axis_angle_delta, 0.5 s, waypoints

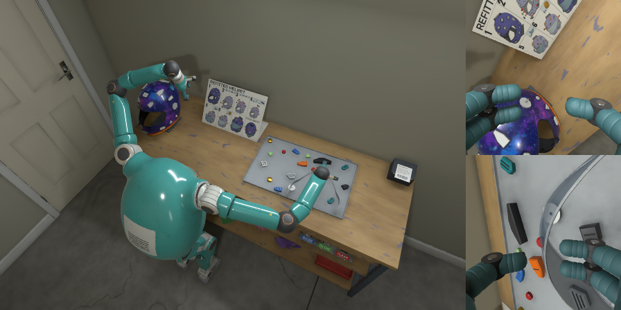R 546 -605 914, 60 4 -80, -79 -7 -60, 30, tips 0 -24 129, 12 23 131, -12 23 130. L 509 181 1223, 41 8 -91, -77 -51 -39, 41, tips 0 30 129, 12 -29 131, -12 -29 131. Base. Camera -421 -654 2211, 52 33 -79, 48 -88 -5

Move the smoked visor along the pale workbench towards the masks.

right position: 1.0 0.1 -1.5; rotation: 0.10 -0.13 0.99 0.4; gripper: 3.0; thumb: 0.0 0.0 0.0; index: 0.0 0.1 0.0; middle: 0.0 0.0 0.0
left gripper: 4.2; thumb: 0.0 0.0 0.0; index: 0.0 -0.1 0.0; middle: 0.0 0.0 0.0
base: 0.0 0.0 0.0
